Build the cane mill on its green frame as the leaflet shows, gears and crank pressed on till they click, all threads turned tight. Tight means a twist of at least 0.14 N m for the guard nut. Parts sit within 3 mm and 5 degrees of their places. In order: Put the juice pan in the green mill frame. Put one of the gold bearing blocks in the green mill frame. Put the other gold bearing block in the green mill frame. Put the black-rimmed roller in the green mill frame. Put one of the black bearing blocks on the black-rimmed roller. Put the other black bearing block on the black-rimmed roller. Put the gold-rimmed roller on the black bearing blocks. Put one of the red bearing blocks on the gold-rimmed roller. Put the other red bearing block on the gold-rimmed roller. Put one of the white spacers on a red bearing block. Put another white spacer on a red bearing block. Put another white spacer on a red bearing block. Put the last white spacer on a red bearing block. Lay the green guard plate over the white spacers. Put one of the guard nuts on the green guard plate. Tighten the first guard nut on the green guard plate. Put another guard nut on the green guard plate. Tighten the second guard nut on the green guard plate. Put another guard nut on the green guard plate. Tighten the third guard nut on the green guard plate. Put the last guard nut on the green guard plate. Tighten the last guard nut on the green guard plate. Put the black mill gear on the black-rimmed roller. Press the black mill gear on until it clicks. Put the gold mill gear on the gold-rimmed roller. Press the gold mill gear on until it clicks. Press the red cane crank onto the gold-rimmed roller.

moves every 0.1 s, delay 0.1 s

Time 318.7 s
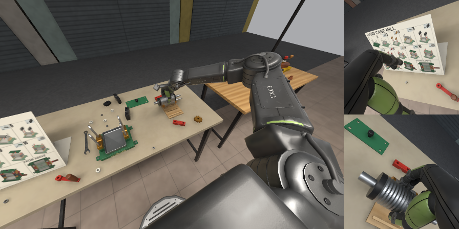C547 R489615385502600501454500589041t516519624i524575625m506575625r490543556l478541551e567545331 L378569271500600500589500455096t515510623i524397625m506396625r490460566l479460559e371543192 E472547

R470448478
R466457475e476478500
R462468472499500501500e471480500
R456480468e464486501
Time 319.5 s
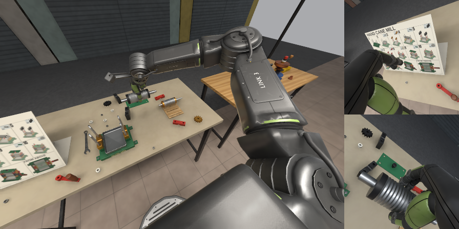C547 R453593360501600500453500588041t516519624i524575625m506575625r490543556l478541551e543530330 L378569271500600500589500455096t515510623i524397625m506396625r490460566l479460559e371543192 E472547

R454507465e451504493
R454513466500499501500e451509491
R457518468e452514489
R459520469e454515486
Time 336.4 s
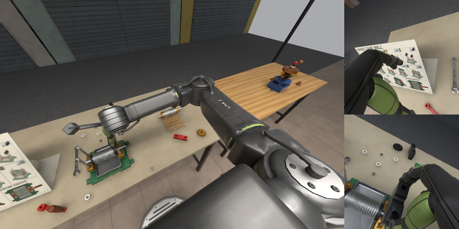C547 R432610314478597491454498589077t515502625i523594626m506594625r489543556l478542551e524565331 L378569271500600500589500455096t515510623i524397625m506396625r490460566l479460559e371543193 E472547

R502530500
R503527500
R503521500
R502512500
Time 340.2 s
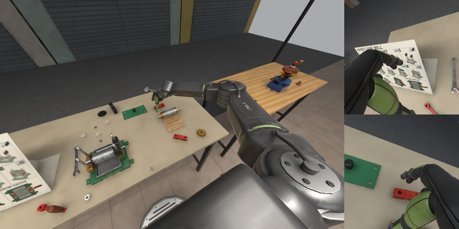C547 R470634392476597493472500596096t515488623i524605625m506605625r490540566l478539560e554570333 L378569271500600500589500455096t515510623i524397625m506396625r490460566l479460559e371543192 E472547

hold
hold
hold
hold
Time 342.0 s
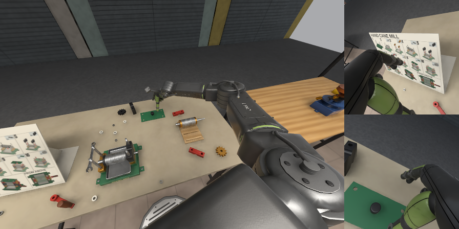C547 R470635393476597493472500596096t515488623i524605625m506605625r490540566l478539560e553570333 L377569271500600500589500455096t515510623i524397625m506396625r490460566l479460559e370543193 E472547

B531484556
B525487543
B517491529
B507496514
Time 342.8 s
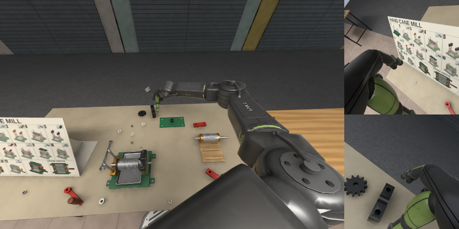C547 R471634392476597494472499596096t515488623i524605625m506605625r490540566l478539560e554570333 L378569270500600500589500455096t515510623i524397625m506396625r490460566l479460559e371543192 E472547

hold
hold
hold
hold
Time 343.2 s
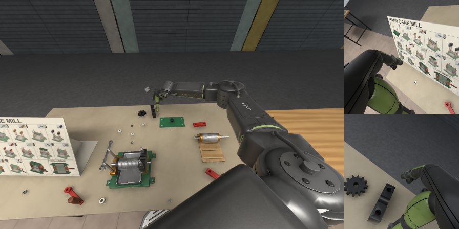C547 R471635392476597493472500596096t515488623i524605625m506605625r490540566l478539560e554570333 L377570271500600500589500455096t515510623i524397625m506396625r490460566l479460559e371543192 E472547

hold
R500499499
hold
hold
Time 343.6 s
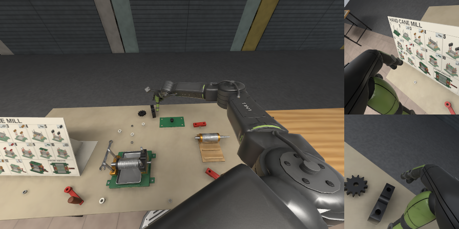C547 R471634393476597494472500596096t515488623i524605625m506605625r490540566l478539560e553570333 L378569271500600500589500455096t515510623i524397625m506396625r490460566l479460559e371543193 E472547

hold
hold
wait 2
R493506498500500499500
R486514497499501499500
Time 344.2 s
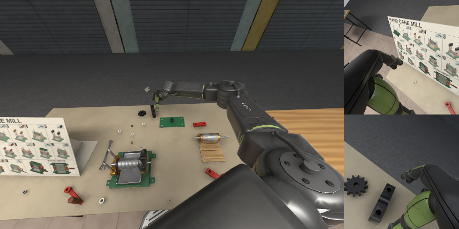C547 R470634392476597494472500596096t515488623i524605625m506605625r490540566l478539560e553570333 L378569271500600500589500455096t515510623i524397625m506396625r490460566l479460559e371543193 E472547

R486519497499501499500
R491519498
R496515498
R499509499
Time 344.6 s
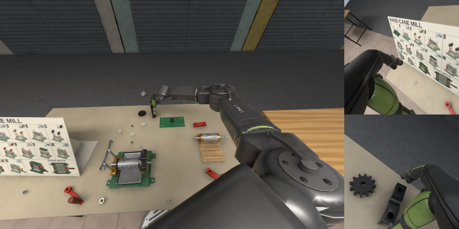C547 R465642391478597492473501596096t515488623i524605625m506605625r490540566l478539560e546574333 L378569271500600500589500455096t515510623i524397625m506396625r490460566l479460559e371543193 E472547

R501503499
hold
hold
hold
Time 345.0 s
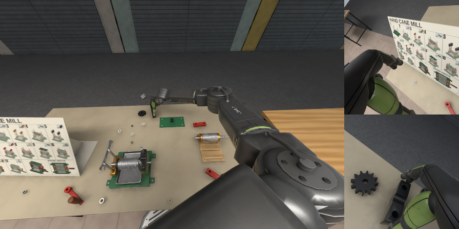C547 R465645391478597493473501596096t515488623i524605625m506605625r490540566l478539560e545575332 L378569271500600500589500455096t515510623i524397625m506396625r490460566l479460559e371543193 E472547

hold
hold
R502498500
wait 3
Rt500505501i500493501m500495500
hold
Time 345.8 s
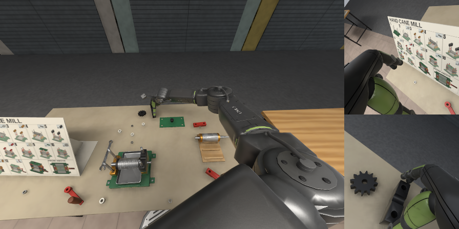C547 R465645392478597493473501596096t515489623i524605625m506605625r490540566l478539560e545575332 L378569271500600500589500455096t515510623i524397625m506396625r490460566l479460559e371543193 E472547

Rt500506501i500494500m500495500
Rt500506500i500496500m500495500
Rt500505500i500495500m500495500
Rt500504500i500495500m500495500
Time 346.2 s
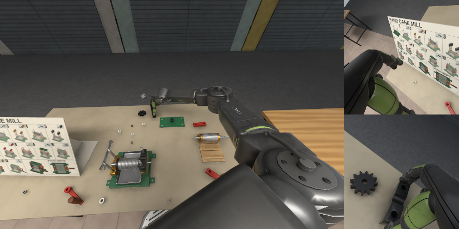C547 R465645392478597493473501596085t515497624i524596625m506598625r490540566l478539560e545575332 L378569271500600500589500455096t515510623i524397625m506396625r490460566l479460559e371543193 E472547

Rt500505500i500501500m500495500
Rt499500500i500501500m500499500
Rt500519501i499490501m500492500r500501498l501500499
R501499499t502538498i499480501m500482499r500500497l501500497
Rt503552491i498473499m499474496
Rr500500497l501500497
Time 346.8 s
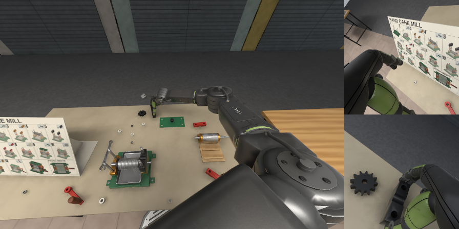C547 R465645392478597493473501596078t515501625i524594626m506594625r490540564l479540558e545575332 L378569271500600500589500455096t515510623i524397625m506396625r490460566l479460559e371543193 E472547

R501497499i498473499r500500497
R501493500i499473499r500500497l500500498
R501486500m500474496r500500497l500500498
R500479500
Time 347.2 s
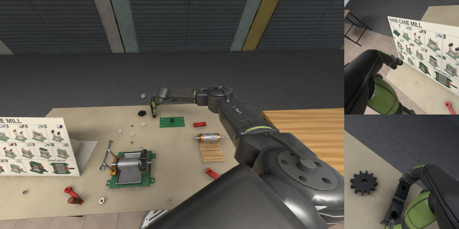C547 R465644391478597492473502596077t515502625i523594625m506594625r490540561l479540555e546575332 L378569271500600500589500455096t515510623i524397625m506396625r490460566l479460559e371543192 E472547

R500477499t504550490r500501497l500501498
R501480499
R501486499
R501492500r500501498l500501498
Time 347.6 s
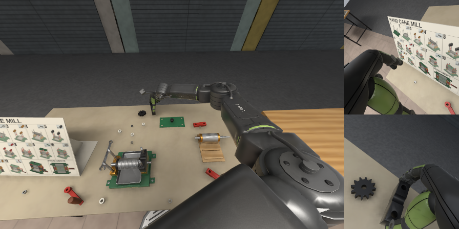C547 R465637391478597493473501596077t515502625i524594625m506594625r490541558l478541553e547572333 L378569271500600500589500455096t515510623i524397625m506396625r490460566l479460559e371543192 E472547

hold
hold
Rr500502499
R499493490500501500500
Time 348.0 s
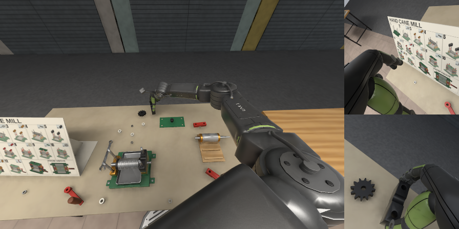C547 R465636391478597493473501596077t515502625i524594625m506594625r490541556l478541551e547571333 L378569271500600500589500455096t515510623i524397625m506396625r490460566l479460559e371543192 E472547

R495488476500502500500
R490483462500502501500
R487480451500503501500
R486477445500503500500
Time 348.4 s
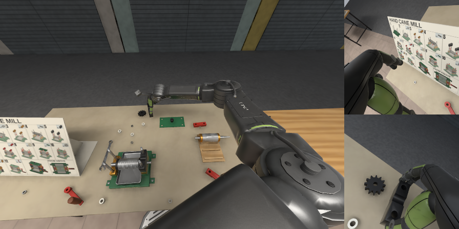C547 R461632380477597494476501597077t515502625i524594625m506594625r490543556l478541551e550569333 L378569271500600500589500455096t515510623i524397625m506396625r490460566l479460559e371543192 E472547

R485476443499503500500
R485476443499503501500
R485476443499503501500
R485476444499503500500
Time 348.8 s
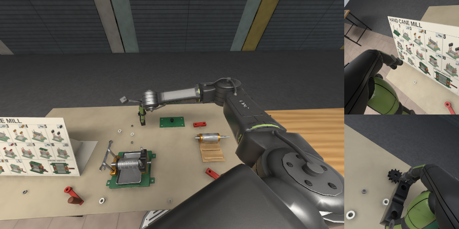C547 R455623355476597495481500598077t515502625i524594625m506594625r490543556l478541551e549567334 L378569271500600500589500455096t515510623i524397625m506396625r490460566l479460559e371543192 E472547

R485477444499503500500t505550490i498473499
R485477443499503500500
R485476443500503500500
R485476444500503500500
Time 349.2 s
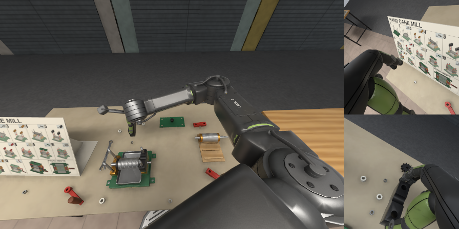C547 R448613331475597496486500599077t515502625i523594625m506594625r490543556l478541551e538565334 L378569271500600500589500455096t515510623i524397625m506396625r490460566l479460559e371543192 E472547

R485477443499504500500e453490491
R486478446499504500500e452476488
R487479448499503500500e455463485 Le500499501
R491482458e464460484
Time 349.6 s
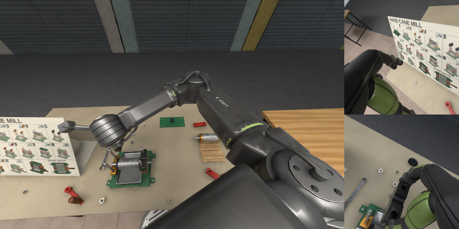C547 R441605307475597497492500600077t515502625i523594625m506594625r490543556l478541551e519559330 L378570271500600500589500455096t515510623i524397625m506396625r490460566l479460559e371543193 E472547

R494487470500501500500e474468485
R498491484e485482490
R500495494499501500500e494492496
Re499496499
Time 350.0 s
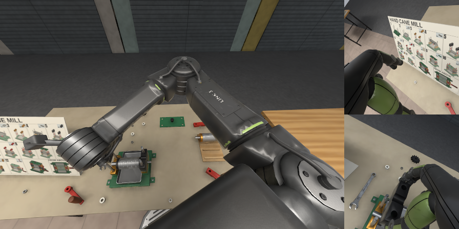C547 R438600296474597498493500600077t516502625i523594625m506594625r490543556l478541551e507546325 L378569271500600500589500455096t515510623i524397625m506396625r490460566l479460559e371543194 E472547

hold
hold
R502496499
hold
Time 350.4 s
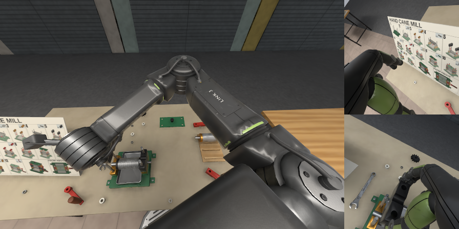C547 R438600296474597497494501600077t516502625i523594625m506594625r490543556l478541551e507545324 L378569271500600500589500455096t515510623i524397625m506396625r490460566l479460559e371543193 E472547

R498497498501500500500
R492497497502500500500
R489499496502499499500
R490500496502499499500
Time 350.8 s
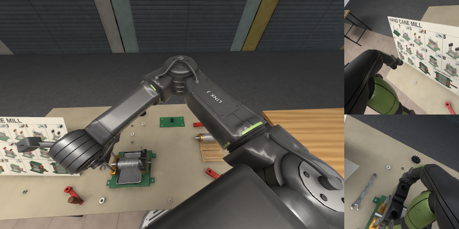C547 R435600295475597499494499600077t516502625i523594625m506594625r490543556l478541551e504545323 L378569271500600500589500455096t515510623i524397625m506396625r490460566l479460559e371543193 E472547

R495502496
R500504498501500500500
R502505500
R502503500
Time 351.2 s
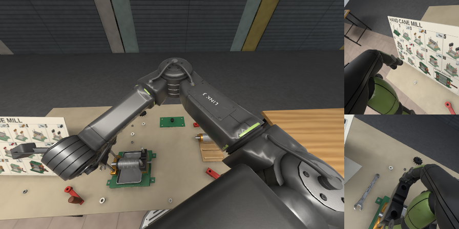C547 R433603294476597501493498600077t516502625i523594625m506594625r490543556l478541551e501545321 L378569271500600500589500455096t515510623i524397625m506396625r490460566l479460559e371543193 E472547

R502500499t503550491
hold
hold
R502497500
hold
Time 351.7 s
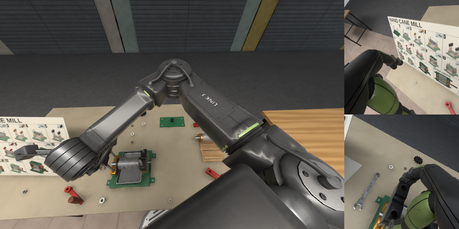C547 R433604294476597501493498600077t515502625i523594625m506594625r490543556l478541551e501546321 L378569271500600500589500455096t515510623i524397625m506396625r490460566l479460559e371543193 E472547

hold
R501502499e499507500
R501508499e499515501
R502516499e499529502
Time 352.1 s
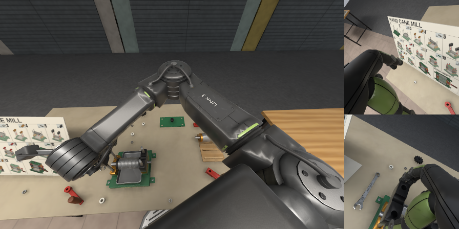C547 R433605294476597501493498600077t515502625i523594625m506594625r490543556l478541551e501547321 L378569271500600500589500455096t515510623i524397625m506396625r490460566l479460559e371542193 E472547

R502522500e501537501
R503529500e501536499
R503532500e503537498
R503528500e502529497
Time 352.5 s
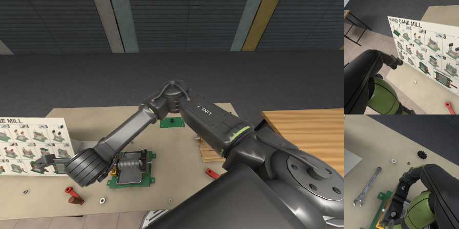C547 R433618295476597501493498600077t516501625i523594625m506594625r490543556l478541551e501562321 L378570271500600500589500455096t515510623i524397625m506396625r490460566l479460559e371543193 E472547

R503520500t501550490i499473499e503522497
R503513500
R502507500t500539496i499480500m500481498
Rt500513501i500493501m500493500
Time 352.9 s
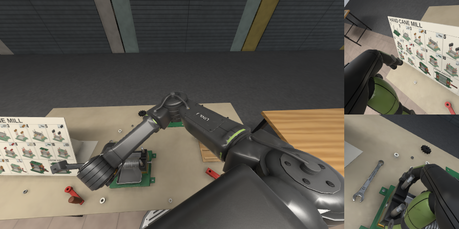C547 R434627295476597501493498600077t516501625i524594625m506594625r490543556l478541551e503573320 L378570271500600500589500455096t515510623i524397625m506396625r490460566l479460559e371543193 E472547

R503499499t500499500i500501500m500501500
Rt500497500i500503500m500503500
R502499499t500496500i499505500m500505500
Rt499490499i499507500m500510500r500498504l500499504
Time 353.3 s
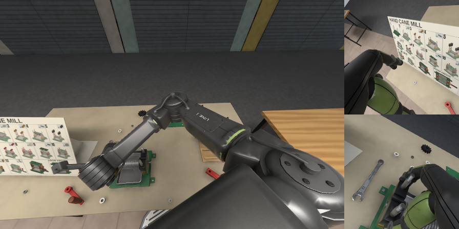C547 R434627295476597501493498600084t517498625i524597625m506596625r490543556l478541551e503573320 L378570271500600500589500455096t515510623i524397625m506396625r490460566l479460559e371543193 E472547

Rt499492499i500507499m500508500r500499503l500499503
Rr500498506l501498506
Rl501500503
Rl500500503
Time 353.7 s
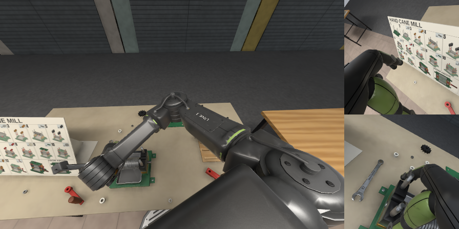C547 R434627295476597501493498600096t516489624i523603625m506605626r490541561l478540556e503573320 L378570271500600500589500455096t515510623i524397625m506396625r490460566l479460559e371543193 E472547

Rr500500502l500500502
Rr500500502
Ri501503499r500500502
R502498499r500500502l500500501
R505491501i501503499e500488503
R510483506e504476508
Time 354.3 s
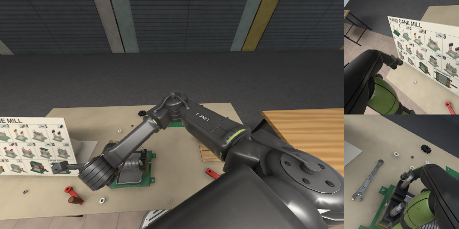C547 R434627295476597501493498600096t516489624i524604625m506605626r490540565l478540559e503573320 L378570271500600500589500455096t515510623i524397625m506396625r490460566l479460559e371543193 E472547

R515480518i500501500l501499501
R519483530
R519489543
R517494552t499505501i500494501m500495500
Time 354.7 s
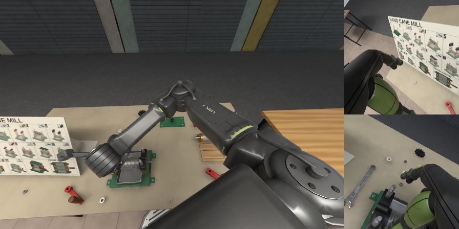C547 R439620302476597501493497600096t516489624i524605625m506605626r490540566l479539560e510564326 L378569271500600500589500455096t515510623i524397625m506396625r490460566l479460559e371543194 E472547

R517498553501500500500t499511501i500487501m500489500
R520499548t500513500i500487500m500489499
R530499534t500508500i500494500m500495500
R541498520t500511501i499496500m500494500r500500499l500501499
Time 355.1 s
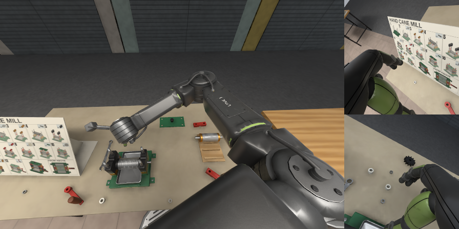C547 R446619324476597501493497600079t515500625i524592626m506595625r490540566l479539560e527560333 L378569271500600500589500455096t515510623i524397625m506396625r490460566l479460559e371543193 E472547

R548498507t500502500i500499500r500500501
R549499498t501515500i500493500m500493500r500500499
R539500495t500497500i500501500m500499500r500500501
R525499496t500495500i500501500l500499501
